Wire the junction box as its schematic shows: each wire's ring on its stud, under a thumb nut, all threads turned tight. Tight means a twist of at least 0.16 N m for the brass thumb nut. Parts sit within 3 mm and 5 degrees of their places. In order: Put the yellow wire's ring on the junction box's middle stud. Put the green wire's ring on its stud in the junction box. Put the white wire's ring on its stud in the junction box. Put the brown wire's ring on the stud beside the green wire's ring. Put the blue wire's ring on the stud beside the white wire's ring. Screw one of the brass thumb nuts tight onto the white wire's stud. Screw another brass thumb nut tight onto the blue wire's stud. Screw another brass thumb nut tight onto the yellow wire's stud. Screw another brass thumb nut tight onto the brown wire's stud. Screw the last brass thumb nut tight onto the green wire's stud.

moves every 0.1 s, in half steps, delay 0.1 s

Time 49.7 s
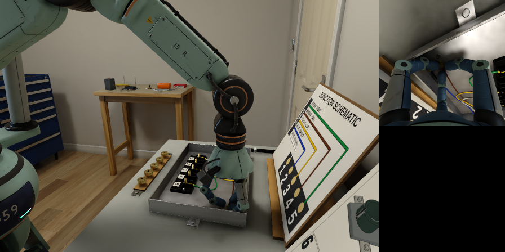C517 R519584363500600500470500595015t500485632i514507632m486508633e450468369

hold
R499504497
Rt500504500i496498500m505498500
Rt500504500
Rt500504500i496498500m505497499
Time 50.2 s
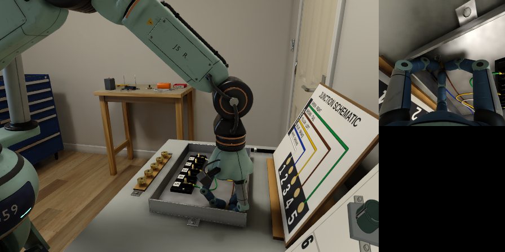C517 R519585363500600499470501595013t500486632i513507632m487507633e451468369

Rt500504500i500501500m502499500
Rt500501499i498499498m502499498
Rt500502498i495497497m505498497
hold
Rt500502499
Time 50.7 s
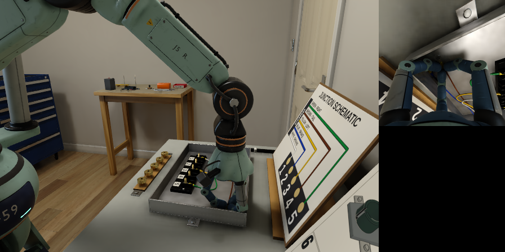C517 R519585363500600500470500595005t500490632i511507632m491505632e451468369

hold
hold
R500498500
R500496500
R500490500
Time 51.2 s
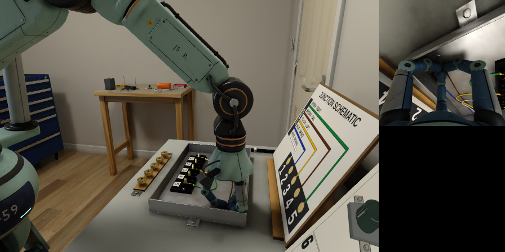C517 R519585363500600500470500595004t500490632i510506632m492504631e451468369

R500482500
R500476500
R499474502
R498472504500506500500
R496472509500516500500
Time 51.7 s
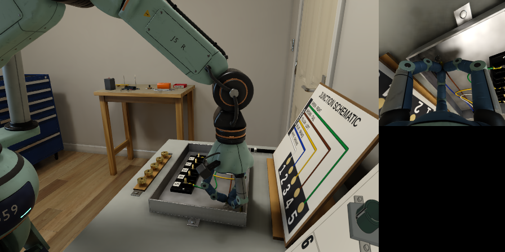C517 R519580363500600500470500595004t500490632i510506632m492504632e449466369

R491474516500532500500
R488480525500546500500
R482488534502560501500
R480492539502574501500
R477496545502582501500
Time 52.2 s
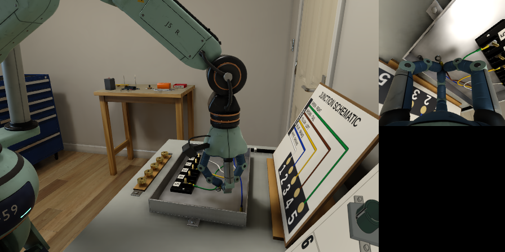C517 R517574369501600500504500600004t500490632i510506632m492503632e446460372

R477500545502584501500
R475502546501584503500
R477500545500582500500
R480500544500576500500
R479500541502570501500
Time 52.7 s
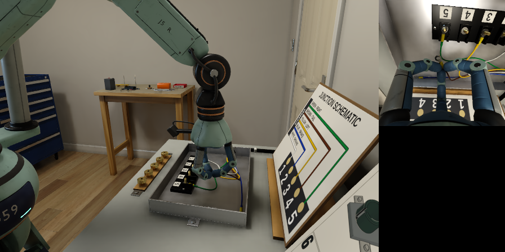C517 R510574381500600500572500569004t500490632i510506632m492503632e443455377

R479500537502554501500
R477500530502540501500
R479504524500524500500
R483506515500510500500
R488504508
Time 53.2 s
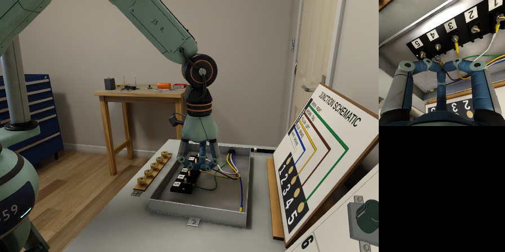C517 R504574390500600500595500530004t500490632i510506632m492503632e440453382

R492502503
R497502501
hold
hold
hold
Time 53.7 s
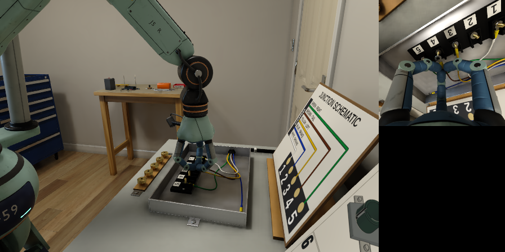C517 R503575391500600500596500529004t500490632i510506632m492503632e440452382

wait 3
R500502500
R500504500
R501506498
R501506498
R500508500
R500512500
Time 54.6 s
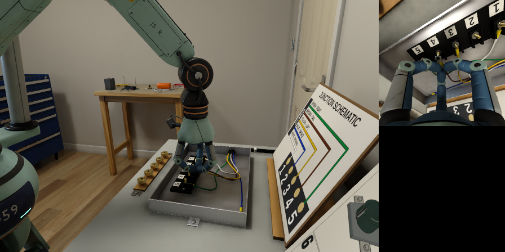C517 R503576390500600500596500530004t500490632i510506632m492503632e441453382

R500512500
R500510500
R500508500
R500508500500498500500
hold
